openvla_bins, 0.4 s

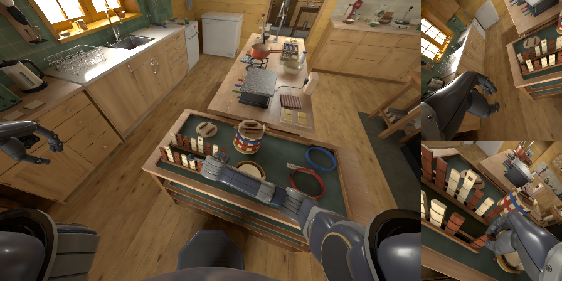R 31 132 710, 0 62 78, 35 -74 58, 7, tips 15 35 125, 24 56 126, 6 57 126, -10 40 66, -22 39 59. L -432 36 377, 0 62 78, 0 78 -62, 23, tips 15 -28 124, 24 -66 125, 6 -65 125, -10 -40 66, -21 -39 59. Base. Head 0 52. Camera 771, 0 -62 -78

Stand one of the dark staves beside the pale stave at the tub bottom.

128 122 120 128 128 128 0 129 136 125 127 125 126 128 126 126 128 128 124 129 129 125 128 128 128 128 128 128 60 128 128 128 128 128 128 128 128 128 128 128 128 128 128 128 128 128 128 128 128
